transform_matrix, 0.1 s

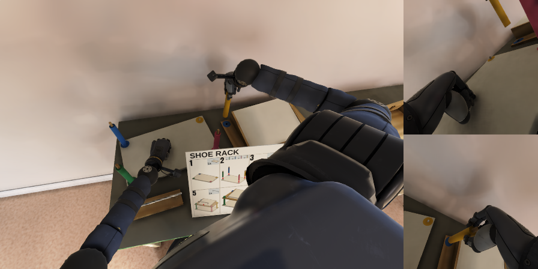R 452 -485 238, 3 -1 -100, 80 -60 3, 16, tips 15 31 124, 21 62 125, 4 63 125, -13 57 122, -27 59 110. L 518 -194 29, 33 -37 -87, -58 65 -49, 0, tips 21 -44 80, 17 -48 125, 6 -43 74, -10 -40 66, -22 -38 60. Base. Head -40 56. Camera 101 -44 766, 42 -36 -83, -64 -77 0
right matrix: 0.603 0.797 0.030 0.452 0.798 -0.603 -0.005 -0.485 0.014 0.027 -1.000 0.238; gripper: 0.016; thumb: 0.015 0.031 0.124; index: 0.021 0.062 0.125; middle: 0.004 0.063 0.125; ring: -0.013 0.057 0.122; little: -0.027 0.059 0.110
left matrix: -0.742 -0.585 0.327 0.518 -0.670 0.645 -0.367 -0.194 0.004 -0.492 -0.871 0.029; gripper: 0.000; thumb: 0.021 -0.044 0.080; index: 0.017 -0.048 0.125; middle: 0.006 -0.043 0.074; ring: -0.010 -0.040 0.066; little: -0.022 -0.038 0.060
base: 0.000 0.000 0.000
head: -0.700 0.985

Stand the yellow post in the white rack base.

right matrix: 0.596 0.803 0.023 0.472 0.803 -0.596 0.001 -0.473 0.014 0.018 -1.000 0.232; gripper: 0.001; thumb: 0.017 0.043 0.120; index: 0.020 0.053 0.122; middle: 0.004 0.058 0.124; ring: -0.013 0.058 0.122
left matrix: -0.742 -0.592 0.315 0.516 -0.671 0.655 -0.348 -0.189 0.000 -0.469 -0.883 0.014; thumb: 0.022 -0.045 0.081; index: 0.019 -0.038 0.121
